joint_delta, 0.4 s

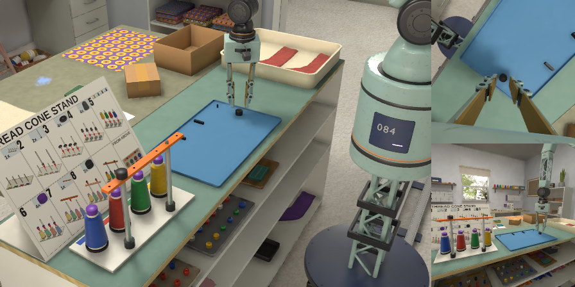R joints 80 45 133 2 1 66, 127 -540 63, 0 0 -100, 54 -84 0, 39. Torso joints 278. Base. Camera 1592 202 931, -73 -42 -54, -50 87 1

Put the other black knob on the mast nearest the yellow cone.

R500530497475472525500 B500500500
